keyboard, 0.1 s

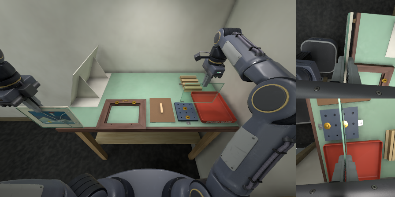R 304 364 461, 0 100 0, 0 0 100, 2. L -437 341 275, 0 100 0, 0 0 100, 6. Base. Head 0 46. Camera 1451, 0 72 69, 100 0 0

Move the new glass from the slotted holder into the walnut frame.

R> r1 s1 x2 L> s1 x6 B -28 10 0.0
